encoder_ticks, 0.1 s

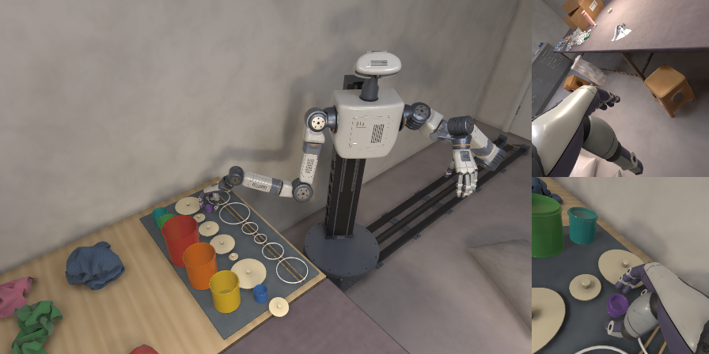R joints 16 7 88 103 -16 -64 28, 173 -739 32, 28 -22 -93, -43 -90 9, 52, tips 15 13 124, 24 81 126, 6 80 126, -10 42 63, -22 40 57. L joints 55 53 -23 135 64 -113 53, 441 250 342, 0 0 -100, -100 0 0, 96, tips 15 12 123, 21 -106 124, 4 -106 125, -13 -107 122, -28 -104 102. Torso joints 680. Base. Camera 1499 -494 1253, -78 2 -62, 4 100 -2
2231,2132,3046,3215,1863,1322,2369,52,15,13,124,24,81,126,6,80,126,-10,42,63,-22,40,57,2677,2654,1783,3586,2771,760,2652,96,15,12,123,21,-106,124,4,-106,125,-13,-107,122,-28,-104,102,680,0,0,2048

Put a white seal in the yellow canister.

2232,2134,3045,3218,1862,1319,2368,52,15,13,124,24,80,125,6,80,126,-10,41,64,-21,40,59,2677,2654,1783,3586,2771,760,2652,96,15,12,123,21,-106,124,4,-106,125,-13,-107,122,-28,-104,102,680,0,0,2048
